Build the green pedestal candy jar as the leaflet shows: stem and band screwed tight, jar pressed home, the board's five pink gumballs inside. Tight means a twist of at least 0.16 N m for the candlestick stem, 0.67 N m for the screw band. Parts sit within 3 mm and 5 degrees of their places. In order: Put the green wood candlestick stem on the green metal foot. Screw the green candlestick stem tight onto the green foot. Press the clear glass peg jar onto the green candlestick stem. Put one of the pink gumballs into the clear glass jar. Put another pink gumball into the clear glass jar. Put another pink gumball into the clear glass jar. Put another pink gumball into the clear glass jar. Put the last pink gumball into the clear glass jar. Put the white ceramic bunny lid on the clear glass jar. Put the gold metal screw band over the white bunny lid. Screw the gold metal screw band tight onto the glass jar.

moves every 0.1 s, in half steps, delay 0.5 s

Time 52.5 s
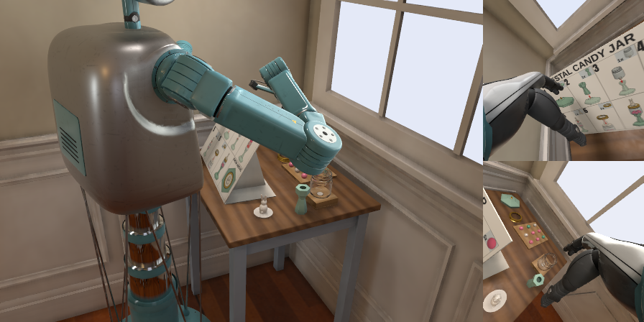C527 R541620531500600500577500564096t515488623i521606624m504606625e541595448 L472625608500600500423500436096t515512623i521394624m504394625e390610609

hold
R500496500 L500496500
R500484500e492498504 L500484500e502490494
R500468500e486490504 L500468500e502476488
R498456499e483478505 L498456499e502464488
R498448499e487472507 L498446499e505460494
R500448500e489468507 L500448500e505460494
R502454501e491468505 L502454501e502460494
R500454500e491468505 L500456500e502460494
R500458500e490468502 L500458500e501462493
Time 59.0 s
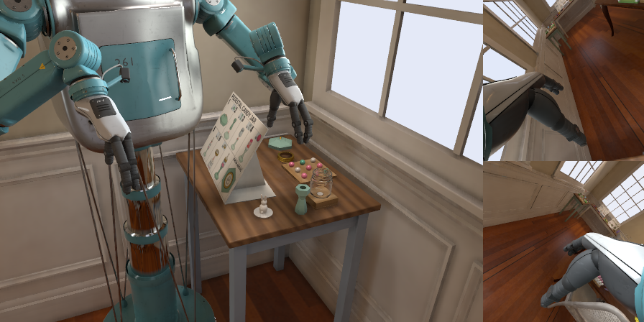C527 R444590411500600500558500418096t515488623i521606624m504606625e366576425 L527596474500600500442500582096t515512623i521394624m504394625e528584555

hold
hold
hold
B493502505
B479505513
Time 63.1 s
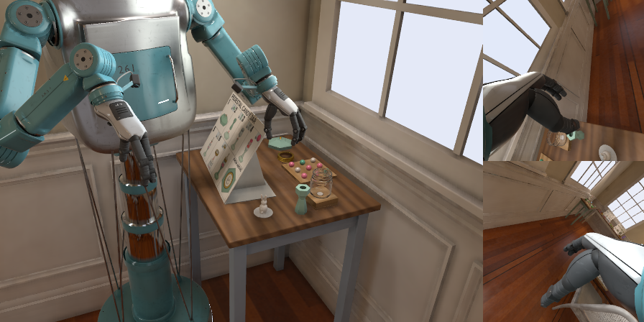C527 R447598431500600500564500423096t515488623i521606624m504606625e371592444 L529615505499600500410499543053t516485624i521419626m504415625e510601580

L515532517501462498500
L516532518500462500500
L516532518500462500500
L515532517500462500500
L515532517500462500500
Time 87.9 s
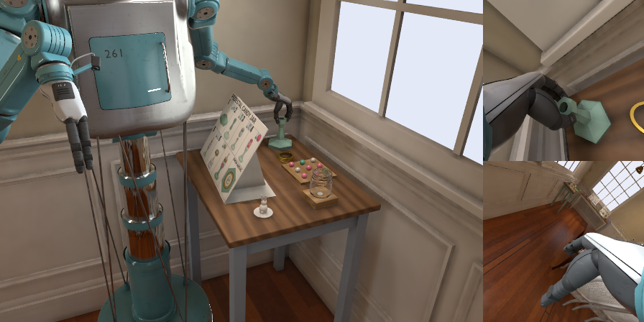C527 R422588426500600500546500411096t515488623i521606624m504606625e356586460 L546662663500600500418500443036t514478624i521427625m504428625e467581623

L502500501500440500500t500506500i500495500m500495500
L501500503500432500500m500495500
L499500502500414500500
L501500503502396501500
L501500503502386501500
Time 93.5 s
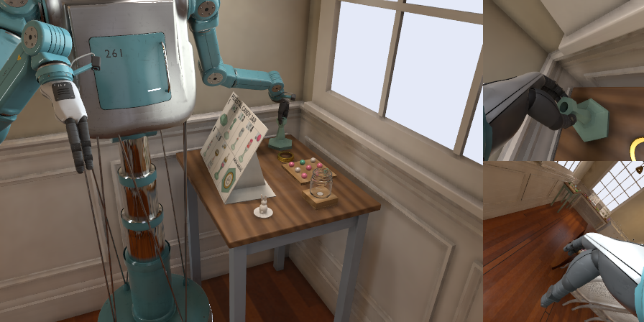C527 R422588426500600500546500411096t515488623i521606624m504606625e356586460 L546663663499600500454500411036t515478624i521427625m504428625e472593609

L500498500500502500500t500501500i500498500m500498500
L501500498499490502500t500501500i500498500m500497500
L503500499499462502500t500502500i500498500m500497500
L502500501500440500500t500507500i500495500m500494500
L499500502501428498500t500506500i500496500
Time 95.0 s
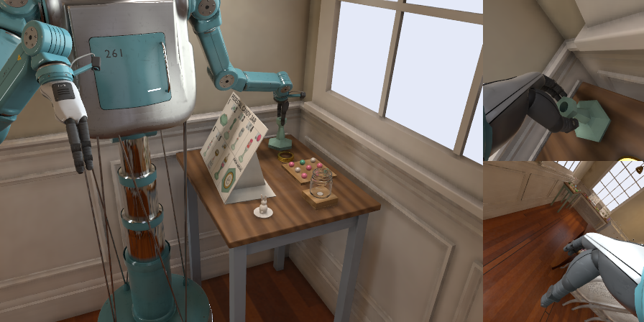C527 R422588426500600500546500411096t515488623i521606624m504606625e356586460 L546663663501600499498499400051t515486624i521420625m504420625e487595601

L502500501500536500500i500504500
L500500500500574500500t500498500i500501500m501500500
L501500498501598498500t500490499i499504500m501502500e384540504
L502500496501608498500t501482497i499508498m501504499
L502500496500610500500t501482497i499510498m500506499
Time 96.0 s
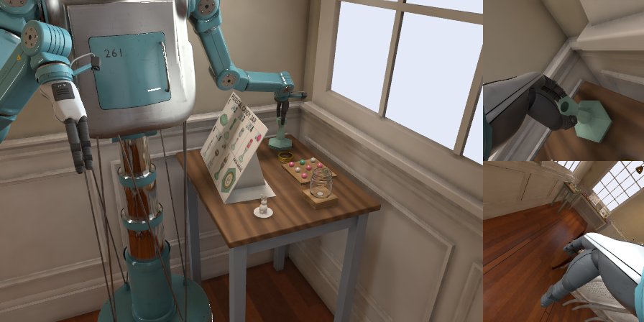C527 R422588426500600500546500411096t515488623i521606624m504606625e356586460 L545662663500600500503500400038t515480624i521428625m504426625e482596602

L501500498498528499500t500499500i499500500m499500500
L501500498498510499500t500501500i500499500m500499500
L501500498t500501500i500498500m500498500
L501500498498484499500t500501500i500498500m500498500
L501500498498456499500t500502500i500497500m500497500
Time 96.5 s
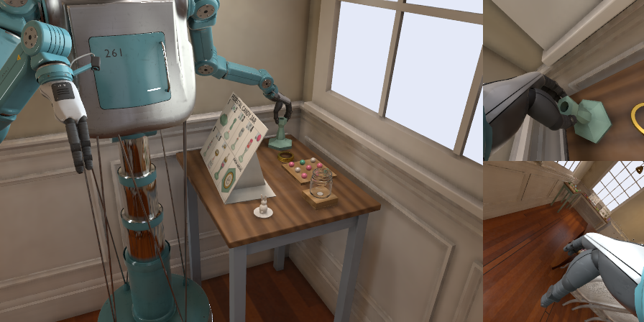C527 R422588426500600500546500411096t515488623i521606624m504606625e356586460 L545662663499600501419500442036t515479624i521429625m503427625e467585619

L503500499500438500500t501506500i500494500m500493500
L501500503502424501500t501506500i500494500m501495500
L498502504502404501500t501504500
L497502505502390501500t500501500
L500500504502386501500t500499500
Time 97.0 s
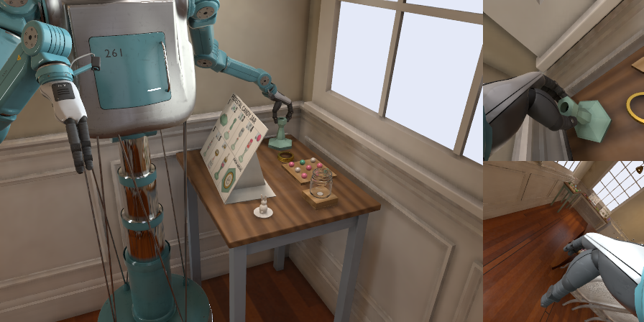C527 R422588426500600500546500411096t515488623i521606624m504606625e356586460 L546662663500600500414500450041t514482624i521427625m503425625e467582621

L498500504501386503500
L496500503501390503500
L497498501501404503500t500496500i500503500m500504500
L498498499501440503500t500495500i500505500m500505500
L498498499503476504500t500495500m500505500
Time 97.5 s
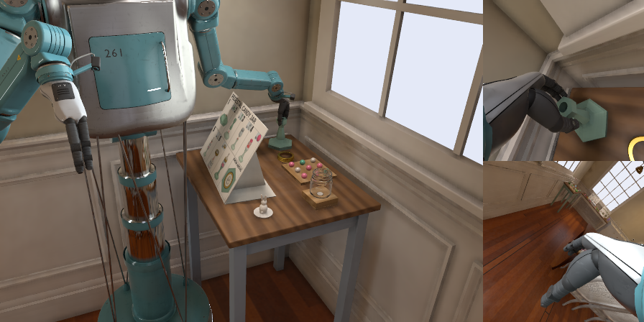C527 R422588426500600500546500411096t515488623i521606624m504606625e356586460 L546663663501600499471499404053t515488624i521420625m504419626e477595604

L496498498502494501500t500496500i500505500m500505500
L498500499500506500500t500496500i500505500m500505500
L500502500500542500500t500496500i500499500m500505500
L501502498500580500500t500499500i500501500m500501500
L499500497500600500500t500495499i500504499m500502499
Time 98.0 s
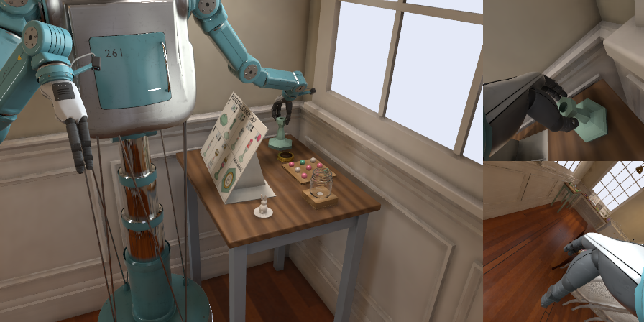C527 R422588426500600500546500411096t515488623i521606624m504606625e356586460 L546663664501600499553499415047t515484625i521422625m504422626e504588601

L499498497500608500500t500488497i500509498m500504498e384520522
L500498500500612500500t500482496i500512498m500507498
L500498500501612498500
L498498499499600497500t500483496i499511498m501509498
L498498499499584497500
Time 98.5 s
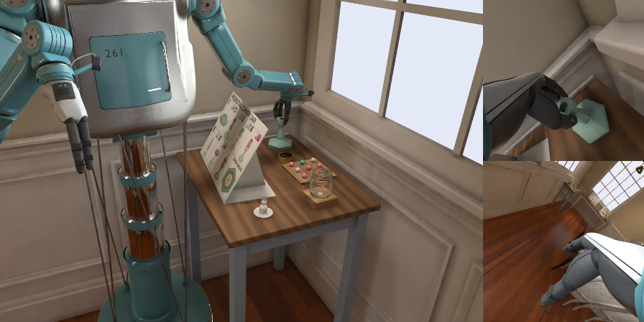C527 R422588426500600500546500411096t515488623i521606624m504606625e356586460 L546663663500600500529500404039t516480625i521425625m504428626e494594600

L500498500498572499500i499510498m501508498
L499498502498552499500t500492499i500505499m500504499
L498498504501526498500t501500500i501500500m499500500
L501498503500508500500t500501500i500499500m500499500
Lt499501500i500498500m500498500
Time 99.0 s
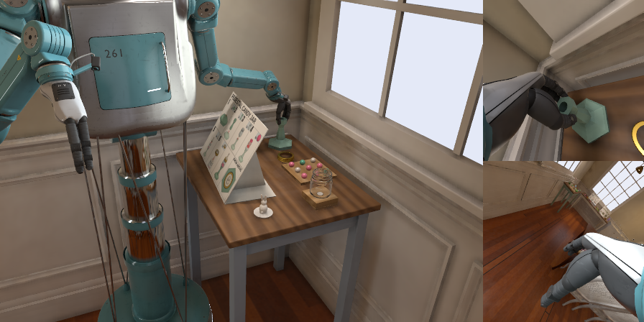C527 R422588426500600500546500411096t515488623i521606624m504606625e356586460 L546663663499600500436500423035t516478624i522428625m503428625e470592611

L502500501498482499500t499501500i500497500m500497500
L500500500500454500500t499502500i500496500m500496500
L502500501500436500500t499506500i500494500m500493500
L501500503500422500500i499495500m501495500
L501500503502404501500
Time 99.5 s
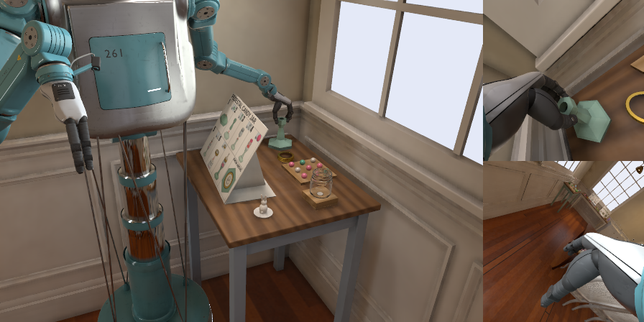C527 R422588426500600500546500411096t515488623i521606624m504606625e356586460 L545663663500600500412500453038t517480624i522428625m503427626e467583621

L501500503502392501500
L501500503502386501500
L499500502501388503500
L499500502501392503500
L500498500502408501500t500494500i500504501m500505500
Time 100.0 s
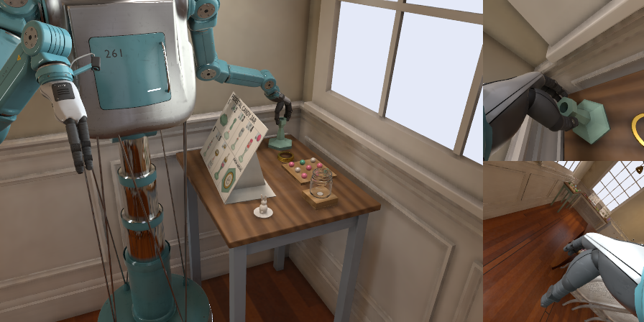C527 R422588426500600500546500411096t515488623i521606624m504606625e356586460 L546663663500600499439499421049t515485625i522421625m503420626e470592611

L501498498502446501500t500493500m500506500
L501498498501480503500i500505500
Lt500495500i500506500m500506500
Lt500496500i500506500m500501500
L500500500t500496499i500504499m500503499
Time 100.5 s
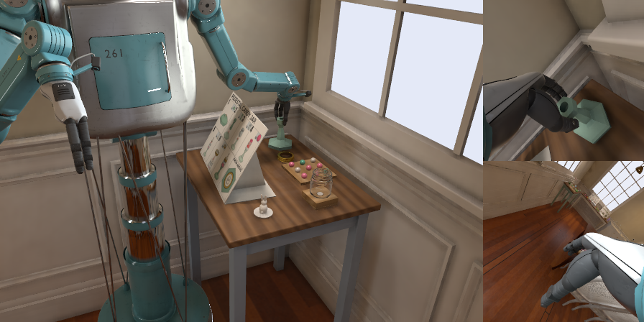C527 R422588426500600500546500411096t515488623i521606624m504606625e356586460 L546663664501600499534499406052t515487625i521420625m504420626e496593599

Lt501489498i500507498m500505498
Lt501482496i500510497m500507497
hold
L500500500500510500500t501482496i499511498m500508498
L500500500500546500500
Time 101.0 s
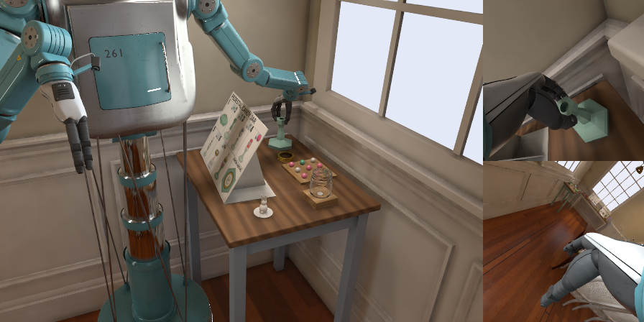C527 R422588426500600500546500411096t515488623i521606624m504606625e356586460 L546662664500600500556500417039t515480625i521427626m504425626e505588601

L501500498500582500500e399550492
L501500498500602500500
L501500498500610500500
L499500497501612498500
L499500497499612497500
L499500497498598499500
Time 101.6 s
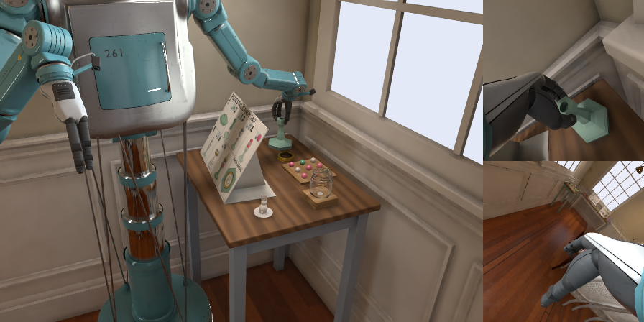C527 R422588426500600500546500411096t515488623i521606624m504606625e356586460 L546663664500600500543500410036t515479624i521429625m504426625e500591600

L501500498498580499500
L501500498498572499500t500484496m501507498
L500498500499550497500t500493499i500505499m500503499
L500498500501522498500t501500500i500499500m500499500
L500498500500506500500t500501500
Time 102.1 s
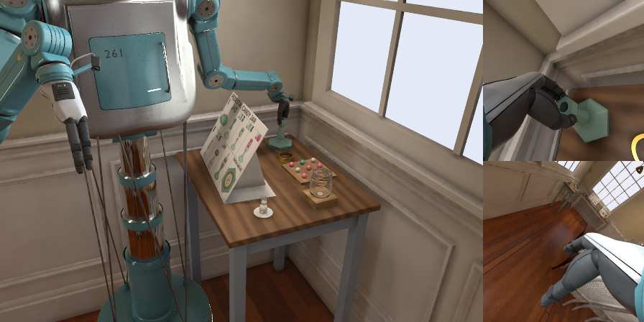C527 R422588426500600500546500411096t515488623i521606624m504606625e356586460 L546663663500600500449500414036t515478624i520428625m503426625e472594607

Lt500501500i500498500m500498500
L501500498498480499500t500502500i500498500m500498500
L501500498498452499500t500503500i500496500m500496500
L502500501500434500500t500507500i500494500m500495500
L501502503502420501500
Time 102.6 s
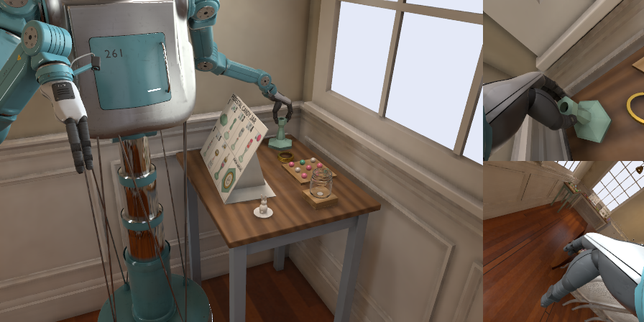C527 R422588426500600500546500411096t515488623i521606624m504606625e356586460 L546663663500600500412500452038t515480624i520428625m503426625e467584620

L500502504501404503500t500504500i501496500m501498500e559544431
L500500504502390501500t500501500
L498498504502386501500t500499500
L499500502502388501500
L499500502501392503500
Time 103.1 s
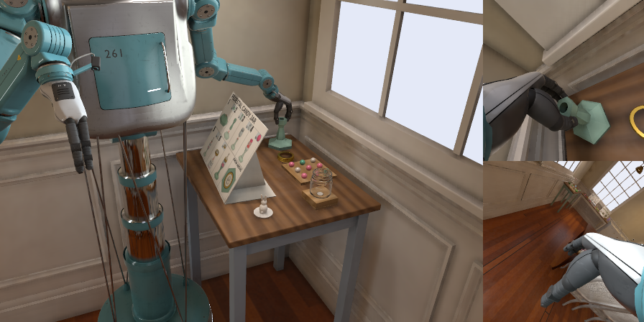C527 R422588426500600500546500411096t515488623i521606624m504606625e356586460 L546662663501600499429500430047t515484624i520423625m503421626e468590613

L500500500501410503500t500495500i500505500m500505500
L498498499501450503500t500495500i500510500m500510500
L498498499501482503500t500495500i500505500m500505500
Lt500496500i500505500m500506500
L500500500500514500500t500496500i500499500
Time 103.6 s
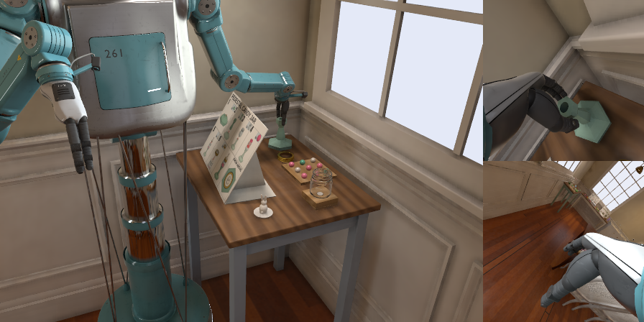C527 R422588426500600500546500411096t515488623i521606624m504606625e356586460 L546663663501600499507499400053t515487624i521420625m504419626e490596599

L501500498500552500500t500496500
L499500497500584500500t500499500i500502500m500501500
L499500497500602500500t500493499i500507499m500504499e383536506
L499502497500610500500t500487497i499511498m500506498
L499502497500614500500t500482495i499512497m500508497
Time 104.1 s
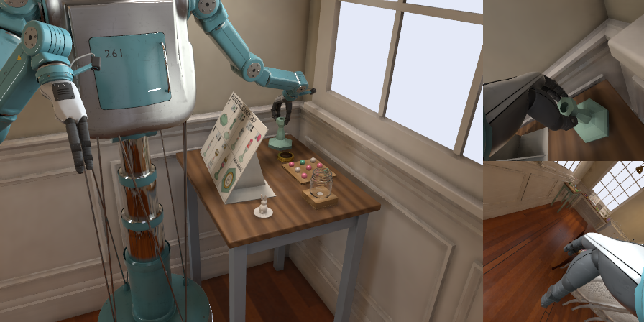C527 R422588426500600500546500411096t515488623i521606624m504606625e356586460 L546663664500600500556500417041t515482625i521425626m504426626e505588601

L499500497498610499500t499483496
L499500497499596497500t499482496i500512498m501509498
L498500499499580497500
L498500499498570499500t500485497i500510498m501508498
L499500502498548499500t500494499i499504499m500503499
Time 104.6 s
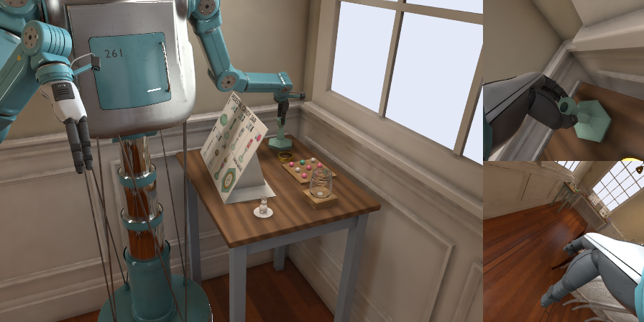C527 R422588426500600500546500411096t515488623i521606624m504606625e356586460 L546663663500600500496500400037t516480625i522428625m504428626e482597601

L499498502498522499500t501500500i499499500m499500500
L499498502t501501500i499498500m500498500
L499500502500500500500t500501500i500498500m500498500
L500500500500478500500t500502500i500497500m500497500
L502500501500450500500t500504500i500495500m500495500
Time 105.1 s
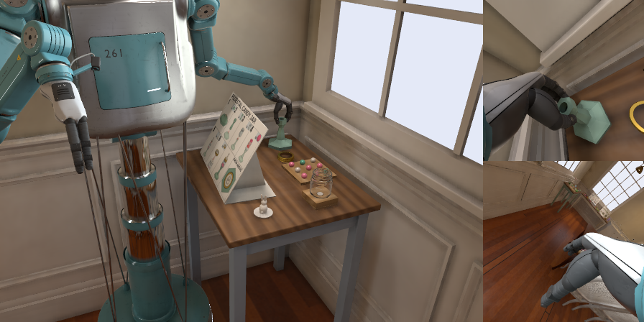C527 R422588426500600500546500411096t515488623i521606624m504606625e356586460 L546663662500600500417500445035t515479624i522430625m504428626e467586618

L502500501500432500500t499506500i500492500m500493500
L501500503500418500500i500494500
L501500503502402501500t499503500i500497500
L501500503502390501500
L501500503502386501500
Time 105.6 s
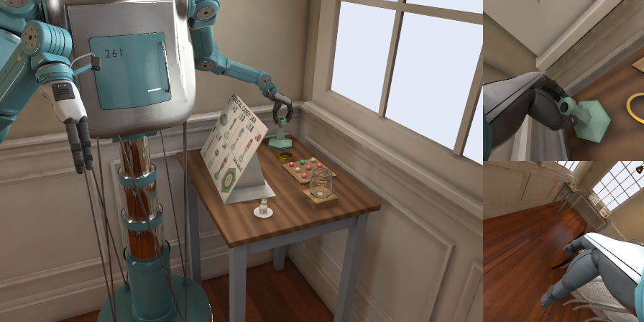C527 R422588426500600500546500411096t515488623i521606624m504606625e356586460 L546663663500600500415500448040t516481624i521426625m504426626e467584619

L501500503501388503500
L499500502501392503500
L500498500501414503500t500494500i500505500m500506500
L501498498502454501500i500510500
L501498498i500505500m500506500
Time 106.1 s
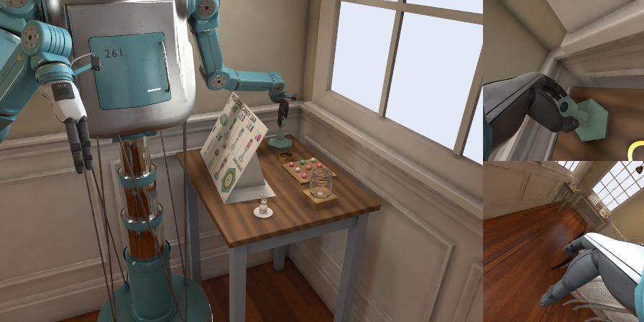C527 R422588426500600500546500411096t515488623i521606624m504606625e356586460 L546663663501600499478499402053t515487624i521419625m504419626e479597602

Lt500496500i500506500m500506500
L500498500499518502500t500496500m500502499
L503500499499554502500t500496500
L503500499500584500500t500498500m501503499e401548492
L499500497501594498500t500491498i499508498m501505499
